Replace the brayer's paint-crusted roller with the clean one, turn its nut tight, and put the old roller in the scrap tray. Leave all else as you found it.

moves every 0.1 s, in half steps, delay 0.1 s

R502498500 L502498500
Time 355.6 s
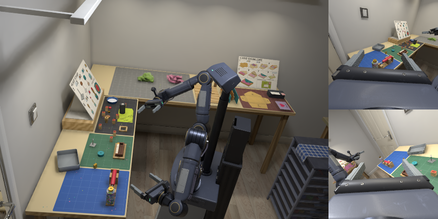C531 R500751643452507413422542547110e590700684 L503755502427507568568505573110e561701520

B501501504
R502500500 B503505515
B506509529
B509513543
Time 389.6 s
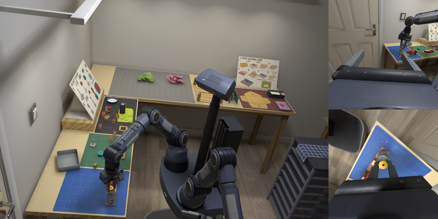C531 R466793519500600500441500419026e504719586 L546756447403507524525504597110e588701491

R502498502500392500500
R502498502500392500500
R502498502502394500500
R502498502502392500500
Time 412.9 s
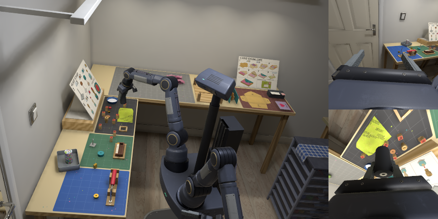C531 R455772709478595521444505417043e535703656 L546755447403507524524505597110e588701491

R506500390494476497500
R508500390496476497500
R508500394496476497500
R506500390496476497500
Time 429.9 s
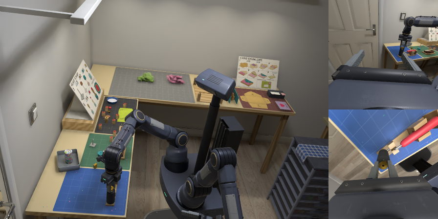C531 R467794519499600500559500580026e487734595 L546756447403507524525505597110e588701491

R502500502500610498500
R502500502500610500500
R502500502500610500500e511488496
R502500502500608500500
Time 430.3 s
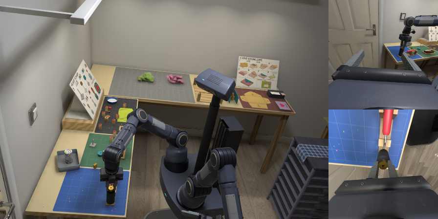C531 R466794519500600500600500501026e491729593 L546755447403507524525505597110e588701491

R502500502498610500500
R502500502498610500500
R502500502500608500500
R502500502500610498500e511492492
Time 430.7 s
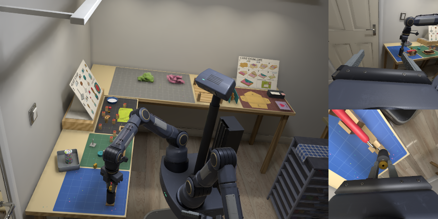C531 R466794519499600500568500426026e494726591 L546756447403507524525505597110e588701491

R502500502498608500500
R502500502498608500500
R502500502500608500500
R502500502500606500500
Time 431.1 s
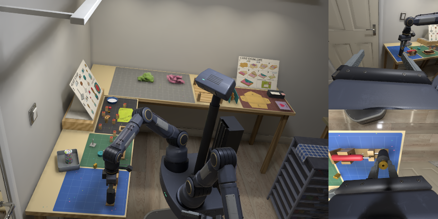C531 R466794519500600500491500400026e498723589 L546755447403507524525505597110e588701491

R502500502500608500500e513492492
R502500502500610500500
R502500502500610500500
R502500502500608500500
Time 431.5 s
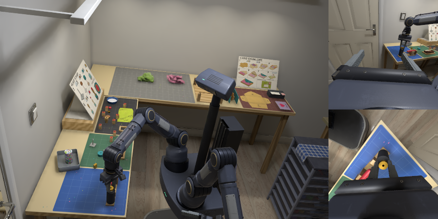C531 R466794519500600500420500439026e502721587 L546755447403507524525505597110e588701491

R502500502500608500500
R502502502500600500511
R502502502500564500500
hold
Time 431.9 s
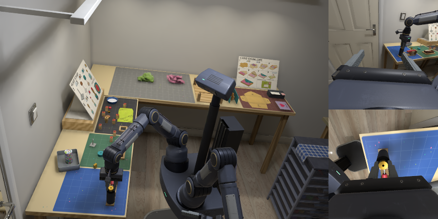C531 R466794519500600500400500505026e505719585 L546755447403507524525505597110e588701491

R502500502500502500500
hold
R502498502
hold
hold
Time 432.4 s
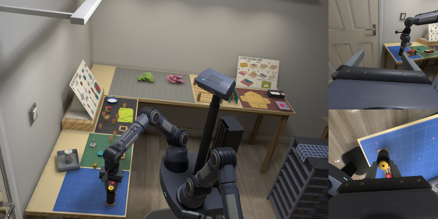C531 R467795519500600500401500515037e506719585 L546755447403507524525505597110e588701491

R502498502500454500500e487506508
R502498502500408500500
R500498502500392500500
R502498502500392500500
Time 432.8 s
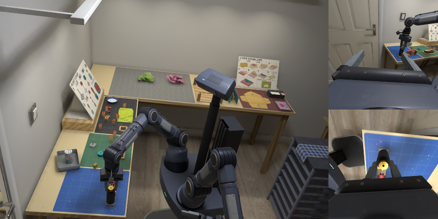C531 R466795519500600500408500461037e502720587 L546755447403507524525505597110e588701491

R502500502500392500500
R502500502500392500500e478514513
R502498502500390500500
R502498502500392500500
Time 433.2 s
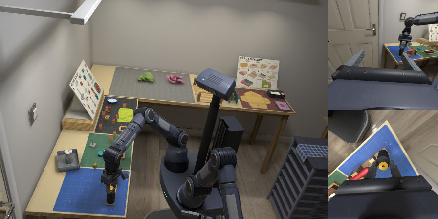C531 R467795519500600500468500405037e498723589 L546755447403507524525505597110e588701491

R502498502500394500500
R500498502500392500500
R502498502500392500500e478520509
R502498502500394500500
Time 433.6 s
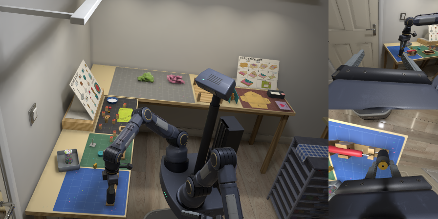C531 R466794519500600500538500408037e496725591 L546755447403507524525505597110e588701491

R502500502500392498500
R502498502500392500500
R500498502500390500500
R502498502500392500500
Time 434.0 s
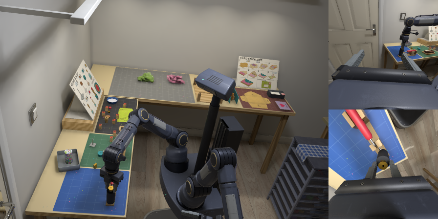C531 R466794519500600500594500466037e492728593 L546755447403507524525505597110e588701491

R502500502500392500500e483518506
R501500504500392500500
R502498502500394500500
R502498502500392500500
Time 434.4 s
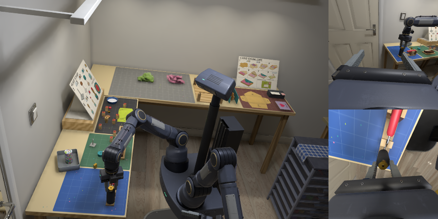C531 R466795519500600500589500546037e488732594 L546755447403507524525505597110e588701491

R502498502500390500500e485520504
R502498502500392500500
R502498502500392500500
R502498500498390500500
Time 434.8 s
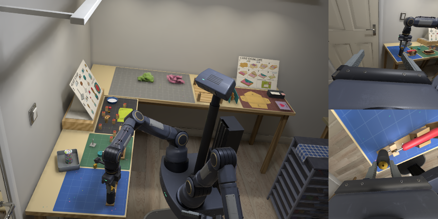C531 R467794519500600501516499599037e485736595 L546755447403507524525505597110e588701491

R500498502498390500500e488520502
R501500504500400500500
R502500502500438500500
R502498500500480502500
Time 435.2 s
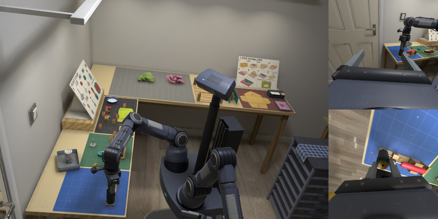C531 R467795519500600500452500587037e483739595 L546756447403507524525504597110e588701491

hold
R502498502500500500463
hold
hold
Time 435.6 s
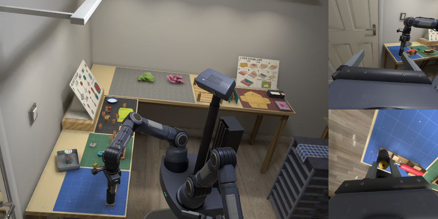C531 R467794519500600500448500585033e483739595 L546755447403507524525505597110e588701491

hold
hold
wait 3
R502498502500546500500
R502498502500594500500
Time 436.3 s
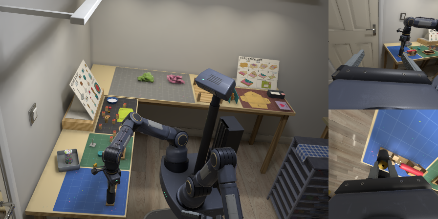C531 R467794519500600500448500585026e483739595 L546755447403507524525505597110e588701491

R502498502500608500500e508488499
R502498502500608500500
R502498502500610500500
R502498502500610500500
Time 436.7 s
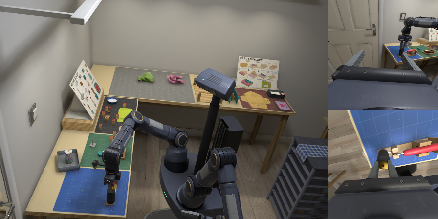C531 R467794519500600500521500598026e485736595 L546755447403507524525505597110e588701491

R502498502500608500500e509490497
R502498502500608500500
R502498502500610500500
R502498502500610500500
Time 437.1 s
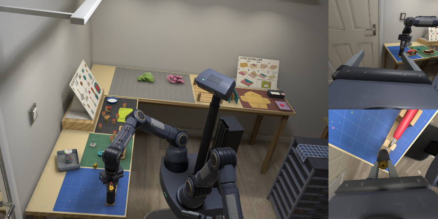C531 R466795519500600500586500551026e488733594 L546756447403507524525504597110e588701491

R502498502500610500500
R501498504500608500500e511488496
R501498504498610500500
R502498502498606500500
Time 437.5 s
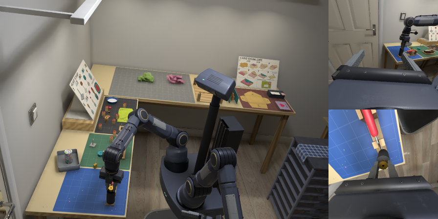C531 R466795519500600500591500459026e492728593 L546755447403507524525505597110e588701491

R502498502500608500500
R502498502500610500500
R502498502500610500500e513492492
R502498502498608500500
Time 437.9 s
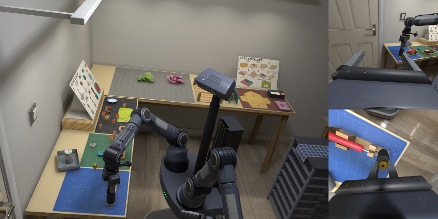C531 R466795519500600500533501406026e496725591 L546756447403507524525504597110e588701491

R502498502498610500500
R502500502498610500500
R502498502498606500500
R502498502500608500500
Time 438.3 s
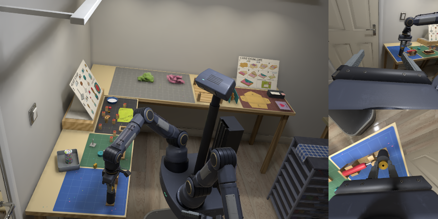C531 R466795519500600500452500412026e500722589 L546755447403507524525505597110e588701491

R502500502500608500500e514492490
R502500502500610500500
R502498502500608500500
R502498502500604500511
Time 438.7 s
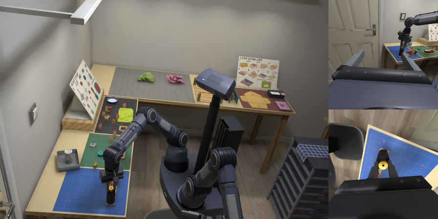C531 R466795519500600500406500466026e502720587 L546755447403507524525505597110e588701491

R502498502500562502500
hold
R502498502500502500500
hold
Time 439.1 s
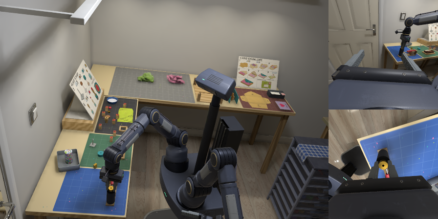C531 R467795519500600500401500515027e506719585 L546756447403507524525504597110e588701491

hold
hold
hold
R502500502500454500500
R502500502500408500500
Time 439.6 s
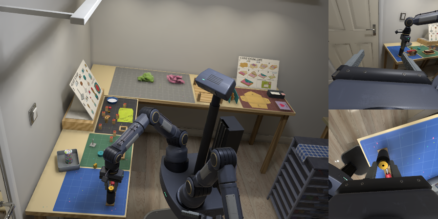C531 R467795519500600500400500500037e505719585 L546755447403507524525505597110e588701491

R500498502500394500500e476514515
R500498502500390500500
R500500502500390500500
R502500502500392500500
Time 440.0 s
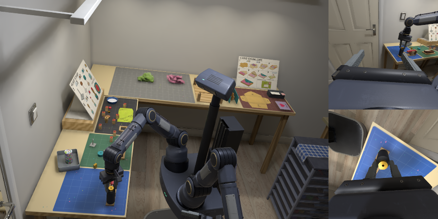C531 R466795519500600500424500434037e501721588 L546755447403507524525505597110e588701491

R502498502500390500500
R502498502500392498500
R502498502500394498500e478518511
R501498504500392500500
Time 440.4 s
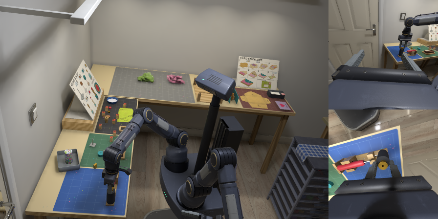C531 R466795519500600500508500400037e496725590 L546756447403507524525505597110e588701491

R502498502500392500500
R502500502500392500500
R502500502500392500500
R502498502500392500500e481518507
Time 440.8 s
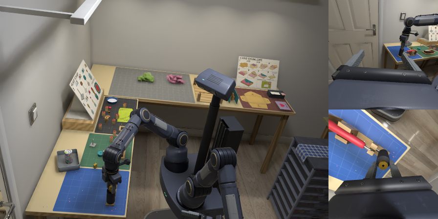C531 R466795519500600500573500431037e493727592 L546755447403507524525505597110e588701491

R502498502500394500500
R500500502500390500500
R502500502500392500500
R502498502500390500500
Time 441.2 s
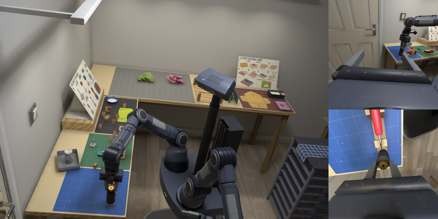C531 R467795519500600500600500506037e490730593 L546755447403507524525505597110e588701491

R502498502500390500500e485520506
R500498502500392500500
R502498502500394500500
R502498502498392500500
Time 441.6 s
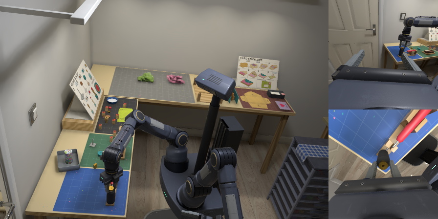C531 R466795519500600500554500584037e486734594 L546755447403507524525504597110e588701491

R502500502500390500500e487520504
R502500502500390500500
R502498502500394500500
R502498502500398500500
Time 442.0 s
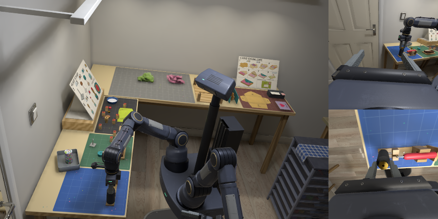C531 R466795519500600500473500596037e484738595 L546755447403507524525505597110e588701491

R502498502500440500500
R500498502498478500500
hold
R502498502500500500463
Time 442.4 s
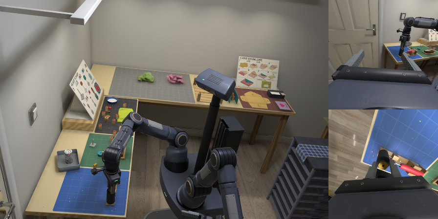C531 R466795519500600500448500586037e483739595 L546755447403507524525505597110e588701491

hold
hold
hold
hold
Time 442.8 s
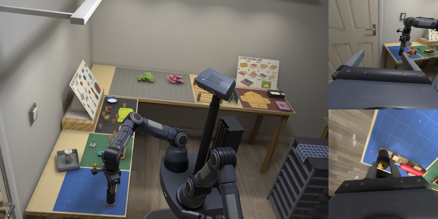C531 R466795519500600500448500586027e484739595 L546755447403507524525505597110e588701491

hold
hold
hold
R502500502500546502500e500500500
R502500502500592502500
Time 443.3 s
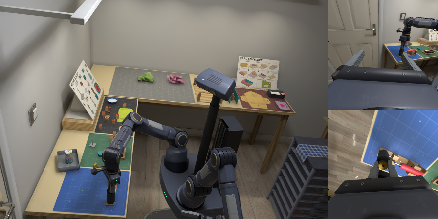C531 R467795519500600500461500592026e484739595 L546755447403507524525505597110e588701491

R502500502500608500500
R502500502500610500500
R502500502500608500500
R502500502500610500500e509490497
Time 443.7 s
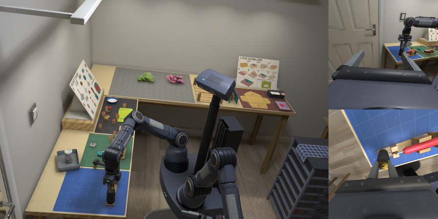C531 R467795519500600500542500591026e486735595 L546756447403507524525505597110e588701491

R502500502500608500500
R502500502500608500500
R502500502500608500500
R502500502500610500500
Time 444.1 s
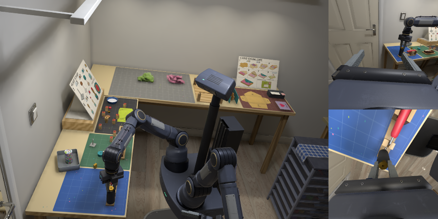C531 R467795519500600500595500531026e489731594 L546755447403507524525505597110e588701491

R502500502500608500500e509490493
R502500502500610500500
R502500502500608500500
R502500502500610500500
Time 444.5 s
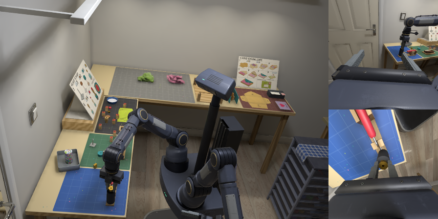C531 R467795519500600500587500451026e492728593 L546755447403507524525505597110e588701491

R502500502500608500500
R502500502498610500500e513490494
R502500502498608500500
R502500502498608500500
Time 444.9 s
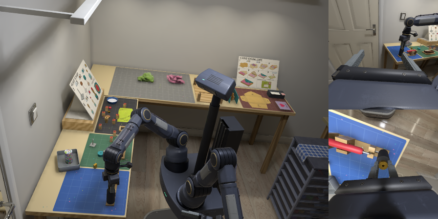C531 R467795519500600500532500405026e495726591 L546756447403507524525504597110e588701491

R502500502500608500500
R502500502498608500500
R502500502498608500500e511492492
R502500502500610500500
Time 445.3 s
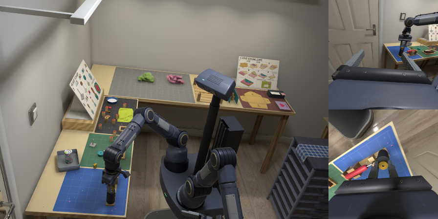C531 R467795519500600500443500418026e499722589 L546755447403507524525505597110e588701491

R500500502500608500500
R502500502500608500500
R502500502500606500500
R502500502500600500511
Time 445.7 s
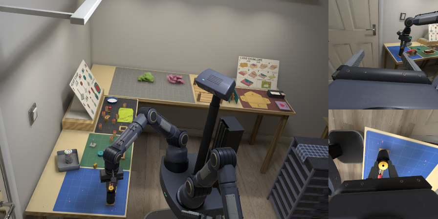C531 R466795519500600500403500476026e502721587 L546755447403507524525505597110e588701491

R502500502500564500500
hold
hold
hold
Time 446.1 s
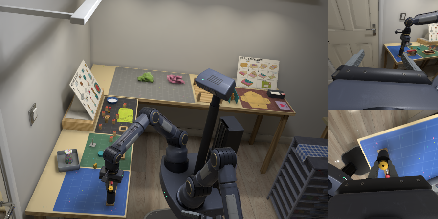C531 R466795519500600500401500515037e505719585 L546756447403507524525505597110e588701491

hold
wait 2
R502498502500454500500e486504510
R502498502500408500500
R500498502500394500500
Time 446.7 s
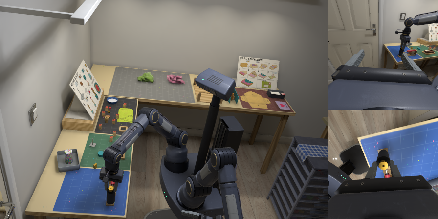C531 R467795519500600500400500500037e504720586 L546755447403507524525505597110e588701491

R502498502500392500500
R502498502500390500500
R502500502500390500500e478516515
R502500502498392500500
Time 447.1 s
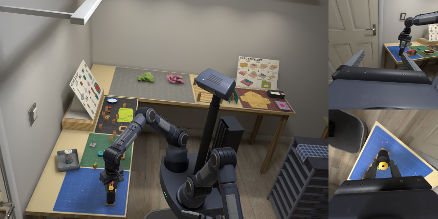C531 R467795519500600500440500420037e499723589 L546756447403507524525504597110e588701491

R499498504500390500500
R500498502500392500500
R502498500500394500500
R502498502500392500500
